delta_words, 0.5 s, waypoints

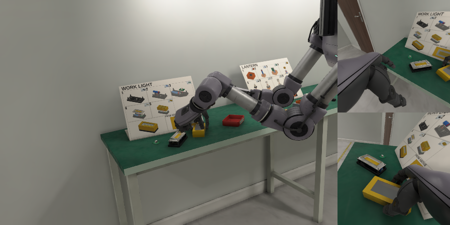R 108 466 1338, -6 92 -38, -99 0 17, 64, tips 15 6 125, 24 85 125, 5 85 125, -12 42 58, -28 39 52. L 45 350 1015, 16 86 49, 97 -5 -23, 58, tips 15 3 124, 25 -95 126, 5 -44 74, -11 -40 66, -27 -38 59. Base. Camera 493, -3 27 96, 99 10 0

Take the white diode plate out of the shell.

R left 23 up 50 away 2 tipaway 22 cw 1 tipright 4 open 5t500498500i501504500m500504500r500498508l500498507 L near 1 open 1t500500500i500500500m500500500r500500500l500500500 B500500500
